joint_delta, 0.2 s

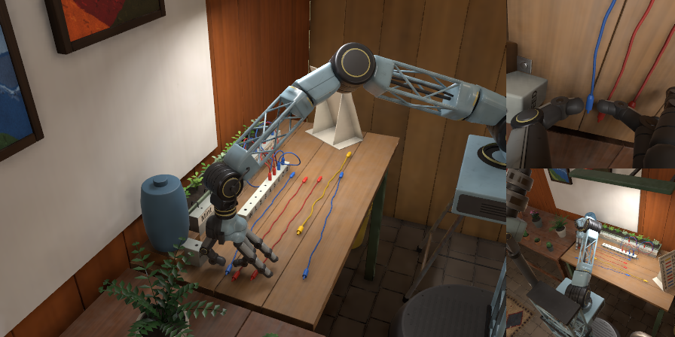R joints -18 67 39 69 139 -57 45, 716 525 819, -2 3 -100, -96 -27 1, 20, tips 0 -23 158, 30 125 157, 0 20 160, -30 119 162. Torso joints 508. Base. Camera 168 1403 1750, 40 -76 -51, -90 -44 -3

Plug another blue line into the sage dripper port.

R497511496496494507500499t500500500i500499500m500501500r500506494 B500500500
